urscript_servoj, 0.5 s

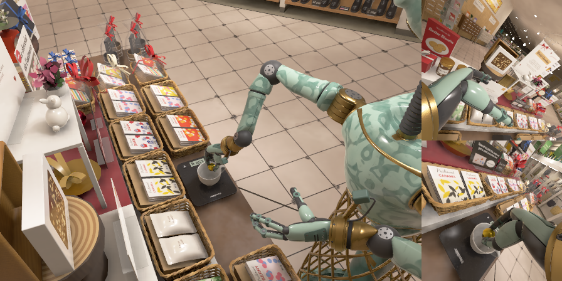R joints 108 58 28 106 40 56 -37, 404 -359 136, 15 8 -98, 44 -90 -1, 6, tips 12 27 104, 13 55 105, 5 37 53. L joints 140 65 50 139 26 25 -1, 400 56 463, 22 -96 -14, -96 -24 17, 81, tips 13 10 103, 18 -89 104, 3 -89 105. Torso joints 742. Camera 635 415 1046, -20 -69 -70, -95 30 -2
servoj([1.8858, 1.0039, 0.4839, 1.8419, 0.6998, 0.9850, -0.6492]) # right
rq_move(236) # right
set_thumb([0.012, 0.027, 0.104]) # right
set_index([0.013, 0.055, 0.105]) # right
set_middle([0.005, 0.037, 0.053]) # right
servoj([2.4397, 1.1321, 0.8762, 2.4241, 0.4575, 0.4420, -0.0144]) # left
rq_move(0) # left
set_thumb([0.013, 0.010, 0.103]) # left
set_index([0.018, -0.089, 0.104]) # left
set_middle([0.003, -0.089, 0.105]) # left
set_torso([0.742])

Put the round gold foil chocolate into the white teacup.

servoj([1.7549, 0.9778, 0.4706, 1.6307, 0.6826, 0.8233, -0.6712]) # right
rq_move(255) # right
set_thumb([0.013, 0.037, 0.101]) # right
set_index([0.014, 0.046, 0.102]) # right
servoj([2.4414, 1.1331, 0.8751, 2.4255, 0.4586, 0.4427, -0.0155]) # left
